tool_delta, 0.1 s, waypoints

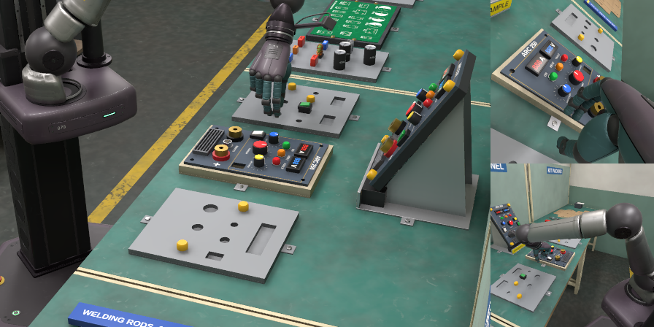R 71 796 1580, 1 100 -3, -33 -2 -94, 30, tips 15 24 124, 24 70 126, 7 69 125, -10 41 65, -21 39 59. Base. Camera 870, 0 51 86, 100 0 0

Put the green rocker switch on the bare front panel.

R510449497499500501501t499500499i500500500m500500500r500500501l500500500 B500501500
